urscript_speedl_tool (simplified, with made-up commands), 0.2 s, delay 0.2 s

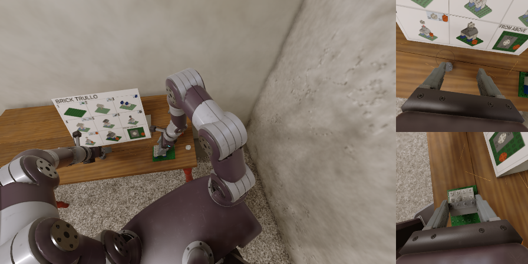R -205 714 374, -54 84 -8, -14 0 99, 62. L -500 686 340, -6 85 53, 99 -1 13, 73. Base. Camera 783, 0 83 55, 100 0 0

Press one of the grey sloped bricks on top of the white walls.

right: speedl(in_tool([0.000, 0.000, 0.000, 0.00, 0.00, 0.00]), a=5)
right: rq_move(29)
left: speedl(in_tool([0.000, 0.000, 0.000, 0.00, 0.00, 0.00]), a=5)
left: rq_move(57)
set_base([0.000, 0.000, 0.00])
